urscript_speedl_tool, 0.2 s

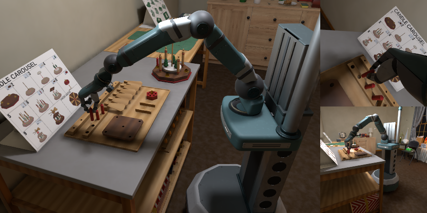R -300 623 898, -2 100 0, -100 -2 -3, 2, tips 15 33 124, 16 56 126, 7 44 67. Base. Camera 1486, 0 56 83, 100 1 0

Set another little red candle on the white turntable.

speedl(in_tool([-0.088, -0.054, -0.163, 0.01, -0.02, 0.13]), a=5)
rq_move(255)
set_thumb([0.000, 0.000, 0.000])
set_index([0.000, 0.000, 0.000])
set_middle([0.000, 0.000, -0.007])
set_base([0.000, 0.000, 0.00])
